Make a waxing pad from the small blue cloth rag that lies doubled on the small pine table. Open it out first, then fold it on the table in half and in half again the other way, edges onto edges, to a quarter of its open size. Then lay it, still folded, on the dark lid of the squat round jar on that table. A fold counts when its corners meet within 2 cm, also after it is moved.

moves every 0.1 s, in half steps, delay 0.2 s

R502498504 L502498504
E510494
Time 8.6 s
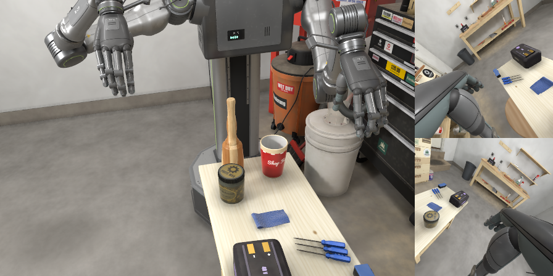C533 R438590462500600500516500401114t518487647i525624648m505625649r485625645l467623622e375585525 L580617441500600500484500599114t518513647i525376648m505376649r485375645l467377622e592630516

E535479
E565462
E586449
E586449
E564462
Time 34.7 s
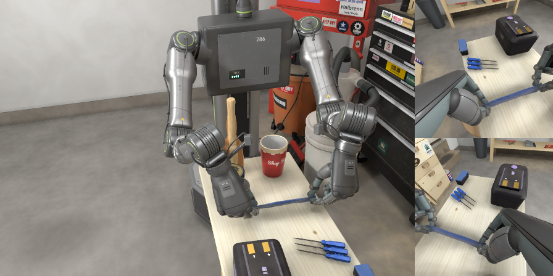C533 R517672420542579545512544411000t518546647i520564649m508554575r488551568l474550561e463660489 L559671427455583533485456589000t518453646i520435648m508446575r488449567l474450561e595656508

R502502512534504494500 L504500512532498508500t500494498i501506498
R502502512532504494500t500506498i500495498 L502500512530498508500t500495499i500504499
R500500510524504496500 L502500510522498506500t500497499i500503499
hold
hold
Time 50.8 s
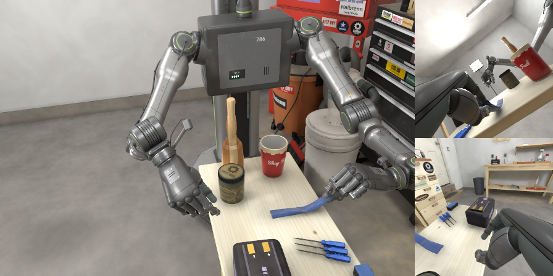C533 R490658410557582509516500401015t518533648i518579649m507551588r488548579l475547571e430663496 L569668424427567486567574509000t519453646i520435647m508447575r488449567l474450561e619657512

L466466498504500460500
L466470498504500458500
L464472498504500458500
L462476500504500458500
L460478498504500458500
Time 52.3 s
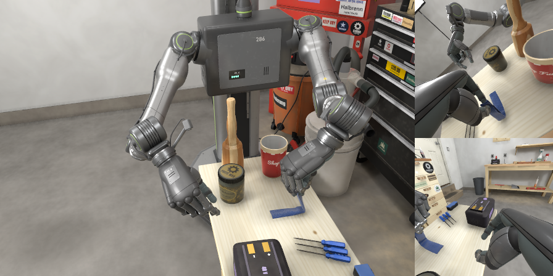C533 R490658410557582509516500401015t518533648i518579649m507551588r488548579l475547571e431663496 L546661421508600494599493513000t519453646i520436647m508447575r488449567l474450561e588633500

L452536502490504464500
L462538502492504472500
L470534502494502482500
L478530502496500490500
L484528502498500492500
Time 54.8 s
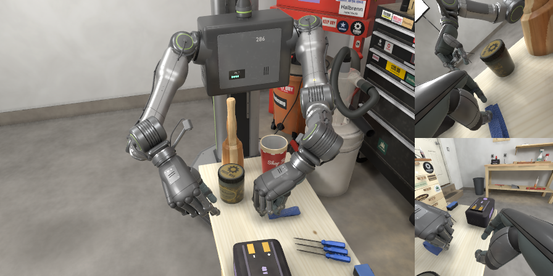C533 R490658410557582509516500401015t518533648i518579649m507551588r488548579l475547571e431663496 L528674418497600493599504513011t518465648i519424649m508448588r488452579l475454570e578635501

L540468510
L552472510504502498500
L542480508
L524488506
hold
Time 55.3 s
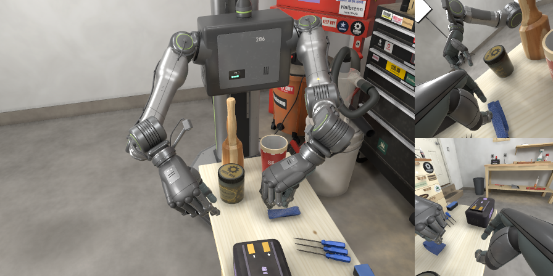C533 R490658410557582509516500401015t518533648i518579649m507551588r488548579l475547571e431663496 L534668419497600494599504513012t518465648i518424649m508448588r488452579l475454570e582634500

hold
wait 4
L502496506
hold
hold
hold
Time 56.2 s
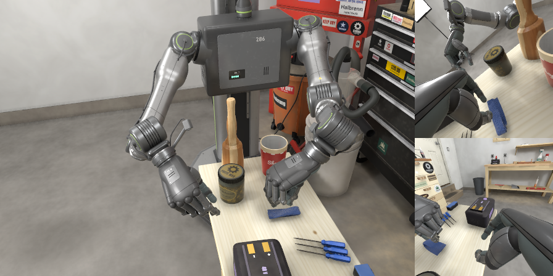C533 R490658410557582509516500401015t518533648i518579649m507551588r488548579l475547571e431663496 L536667419497600495599504512012t518465648i518424649m508448588r488452579l475454570e583633500

L498498502504486504500t500501500i500499500
L492498500506470508500i500498500
L490498500510460510500
L490500500510458510500t500502500
L490498500510458510500
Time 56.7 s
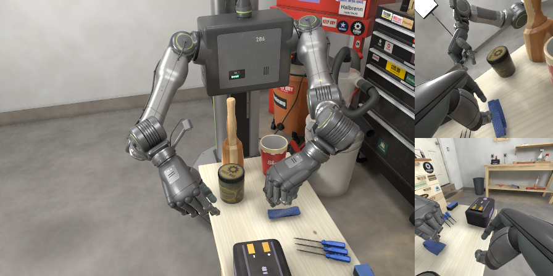C533 R490658410557582509516500401015t518533648i518579649m507551588r488548579l475547571e431663496 L535667419494600498597506525013t518466648i518422649m508448588r488452579l475454570e584638501

L490500502510458510500t500502500i500499500
L492500502510456512500
L494500500510456512500t500501500i500498500
L496502500510458510500
L494500500510458510500t500501500
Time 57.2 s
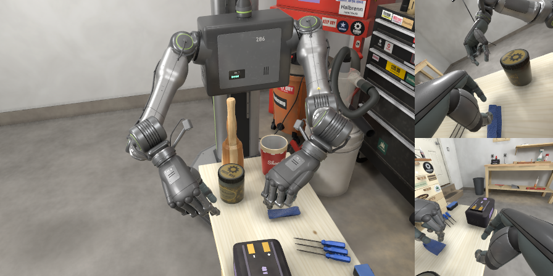C533 R490658410557582509516500401015t518533648i518579649m507551588r488548579l475547571e431663496 L533667419487599502585510552016t518468648i518421649m508448588r488452579l475454570e584645504

L496502502512458510500i499499500
L496502502512458512500t500502500i499498500
L498504502510458510500
L500502502510458510500i500498500
L500502502510458510500t500501500
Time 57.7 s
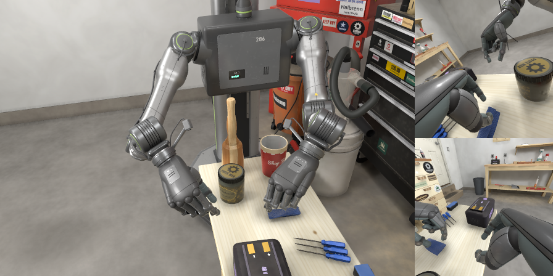C533 R490658410557582509516500401015t518533648i518579649m507551588r488548579l475547571e431663496 L531668419478597505563510577018t517469648i518419649m508448588r488452579l475454570e582653507

L500502502510458510500t500501500i500499500
L500504502510456510500t500502500i500499500
L502504502510456510500i500498500
L502506502510458510500
L504508504510462510500
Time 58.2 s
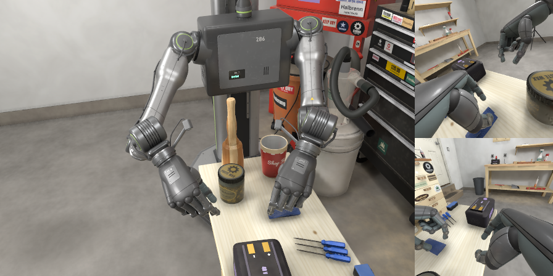C533 R490658410557582509516500401015t518533648i518579649m507551588r488548579l475547571e431663496 L530669419469595504535507593021t517471648i518418649m508448588r488452579l475454570e580660511

L506512504506468508500
L508518504502474506500
L506522504500478506500
L506522502500480504500
L504522502
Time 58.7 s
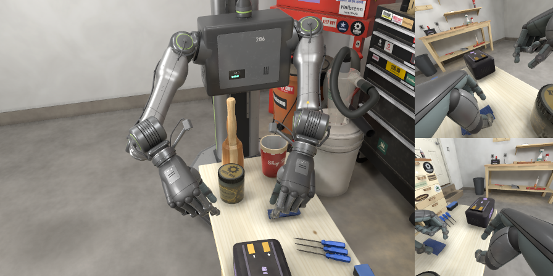C533 R490658410557582509516500401015t518533648i518579649m507551588r488548579l475547571e431663496 L531672419462593500510504599022t517472648i518416649m508448588r488452579l475454570e576666515

L504518502
L502514502
L502510502
L500506502
Lt501499500i500501500
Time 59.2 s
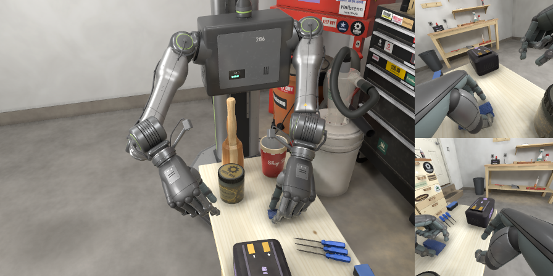C533 R490658410557582509516500401015t518533648i518579649m507551588r488548579l475547571e431663496 L532676419461592498503504600022t517472648i518416649m508448588r488452579l475454570e574670518

L500504504t500496500i500503500
L500504506t501492499i501507499m500500498r500500497l500499498
Lt501487498i501511498m500500496r500500496l500500497
L500502506t501488497i501511497l501500497
L500502506t500488497i501511497m500500496r500500497l501499497
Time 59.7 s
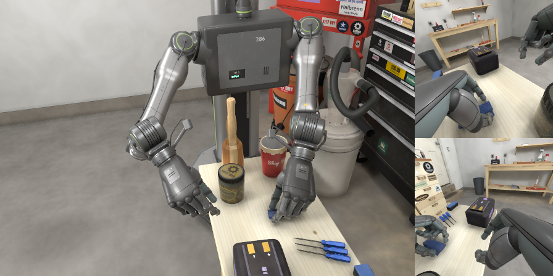C533 R490658410557582509516500401015t518533648i518579649m507551588r488548579l475547571e431663496 L532676419461592498503503600016t518468648i519421649m508448587r488452577l475453569e574670518

L502498508t500490498i501509498m500500496r500500497l501499497
L502498508t500495499i500504499m500500496r500500497
L502496508t499502501i499497501m500500496r500500497l500500497
Lt499506502i499494502m500500496r500499497
Lt499506502r500500498
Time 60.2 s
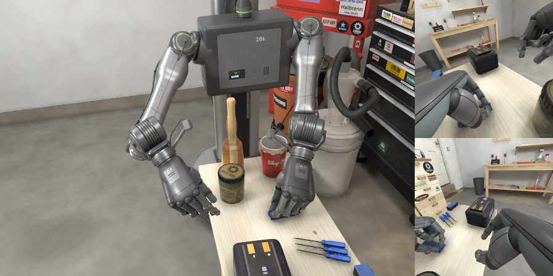C533 R490658410557582509516500401015t518533648i518579649m507551588r488548579l475547571e431663496 L531677420461592498503504600000t519454645i520433646m508448580r489452572l475452565e574671519

L502498500t500505502i499495502m500500501r500500501l500500501
L502498498t500507502i499495502m500502505r499500504l501502503
L502496498t499510502i499492502m499500509r500500505l500501506
L500494500t499507501i499497500
L500486500t499510501i500496500m500499505r500500502
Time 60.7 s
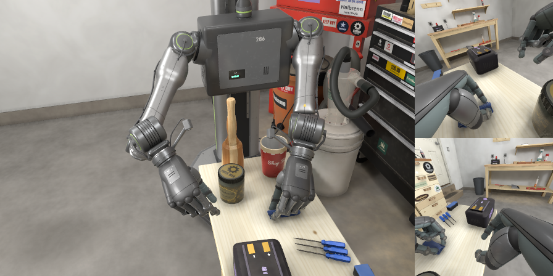C533 R490658410557582509516500401015t518533648i518579649m507551588r488548579l475547571e431663496 L532677420461592498503504600007t519461647i518423649m508449582r488452574l475454566e574671518

L500474500t499510501i500497500m500500503r500500502l500500502
L502462500500510498500t500506500r500500502l500500502
L506458502498522496500t500501500m500500502r500500503
L510456502498532494500
L514458502498534492500
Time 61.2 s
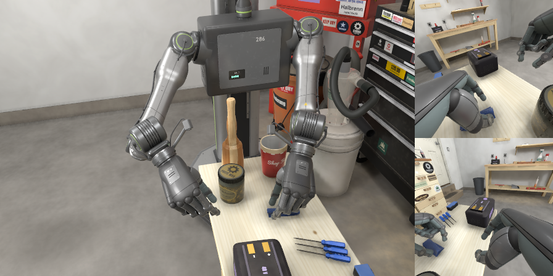C533 R490658410557582509516500401015t518533648i518579649m507551588r488548579l475547571e431663496 L531673420462592499506504600021t518473648i518418649m507449588r489452577l474454570e575669517

L512468502500524494500
hold
L502492502
hold
hold
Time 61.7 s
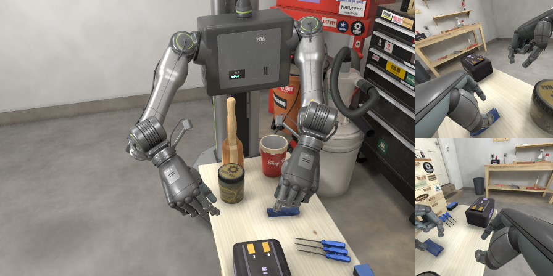C533 R490658410557582509516500401015t518533648i518579649m507551588r488548579l475547571e431663496 L533667420466594505523503597020t518471648i518418649m508449589r489452579l474454571e580662512

hold
hold
hold
L502500502
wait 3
L502498502496516496500t500499500i500501500
L504498504492530494500t500498500
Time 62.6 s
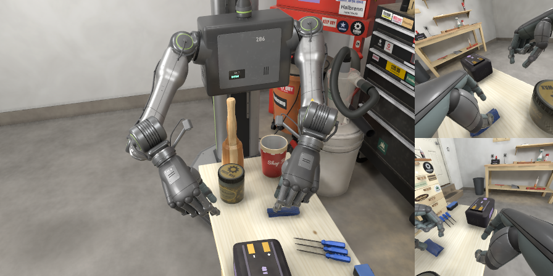C533 R490658410557582509516500401015t518533648i518579649m507551588r488548579l475547571e431663496 L533667420466594505523503597020t518471648i518418649m508449589r489452579l474454571e580661511

L506496506488540490500
L508496506488544490500i500501500
L506498506488544490500t500499500
L506498506488546490500t500499500i500502500
L506498506488544490500
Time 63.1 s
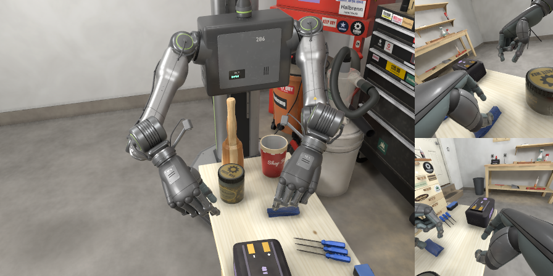C533 R490658410557582509516500401015t518533648i518579649m507551588r488548579l475547571e431663496 L534667420473596506545507589018t518469648i518419649m508449589r489452579l474454571e582659510

L506498508488544490500t500498500
L504500508488544492500
L504500506488544492500i500501500
L504500506488544490500i499502500
L504502506488544490500t499499500
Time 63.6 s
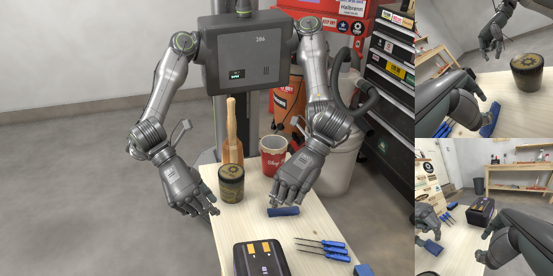C533 R490658410557582509516500401015t518533648i518579649m507551588r488548579l475547571e431663496 L536667421482598505573510568015t518467648i518420650m508449589r489452579l474454571e585654507

L502502506488544490500
L502502506488544490500t500499500i500502500
L502502506488544490500t500499500
L500502506488546490500
L502504506488544490500t500499500
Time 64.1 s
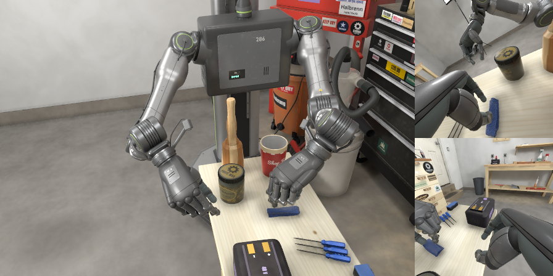C533 R490658410557582509516500401015t518533648i518579649m507551588r488548579l475547571e431663496 L536668422491600500591508540013t518466648i518423650m508449589r489452579l474454571e586647504

L500504506488542492500
L502510504492538494500
L502516504496532496500
L502522504498528498500
L502524504500524500500
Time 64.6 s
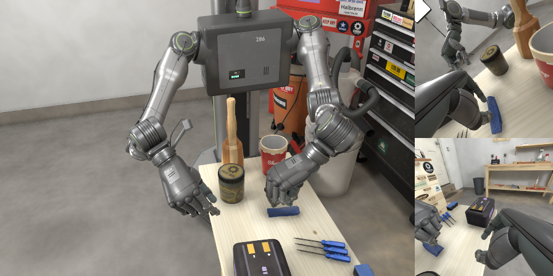C533 R490658410557582509516500401015t518533648i518579649m507551588r488548579l475547571e431663496 L537671422497600495600504507012t518465648i518423650m508449589r489452579l474454571e584637501

L502520504
L502514504500508500500
L502510504
L502508504
hold
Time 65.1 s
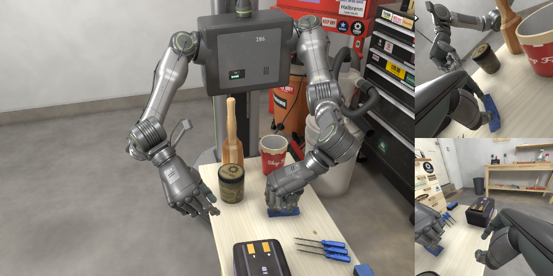C533 R490658410557582509516500401015t518533648i518579649m507551588r488548579l475547571e431663496 L537675422496600495600503496012t518465648i518423650m508449589r489452579l474454571e582631500

L504502506
L510498508500496500500
L518498508500492500500
L532498510500490500500
L542498512500488500500
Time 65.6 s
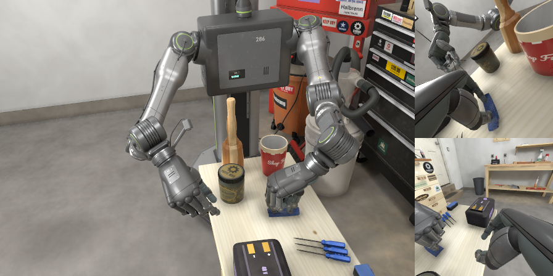C533 R490658410557582509516500401015t518533648i518579649m507551588r488548579l475547571e431663496 L537676422497600495600503497011t518465648i518423650m508449589r489452579l474454571e583632500

L552500516500488500500
L556500516500488502500
L560498518500488502500
L560498516500488500500
L560498516500488500500
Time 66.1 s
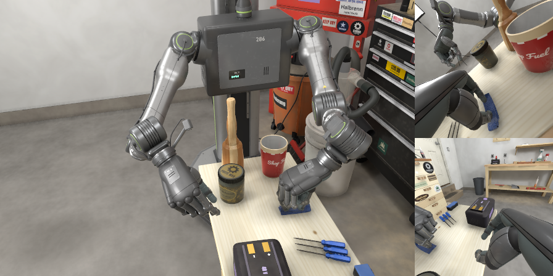C533 R490658410557582509516500401015t518533648i518579649m507551588r488548579l475547571e431663496 L548676424497600494600504507011t518465648i518423650m508449589r489452579l474454571e591645503

L554500514500488500500t500500499
L546500512500488500500
L536500510502490500500
L524498506
L516496504
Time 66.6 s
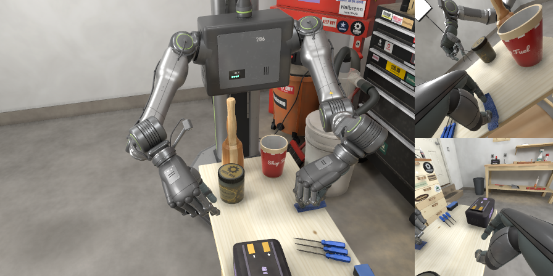C533 R490658410557582509516500401015t518533648i518579649m507551588r488548579l475547571e430663496 L558676426497600494599504515011t518464647i518423650m508449589r489452579l474454571e598652506

L510490504500498500500t500501501
L504482504t500503501i500498500
L504474504498500506500t500503501i500497500
L506470504498500512500t500501500i500499499
L510468504496500516500t500504500i500497500
